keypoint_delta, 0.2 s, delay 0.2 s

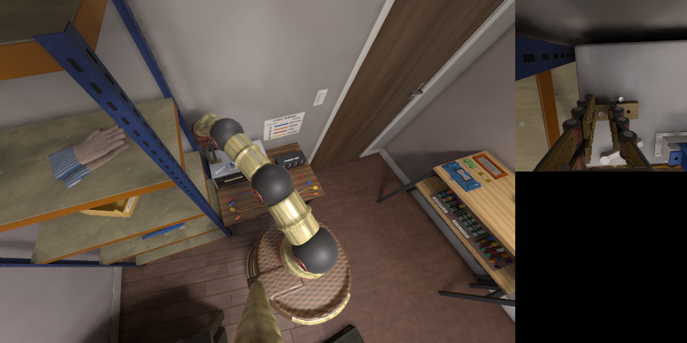R -297 971 631, 2 100 -3, 95 -1 31, 18. Base. Camera 1002, 0 88 48, 100 0 0

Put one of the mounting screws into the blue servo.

R499502500510501502493501497 B500500500
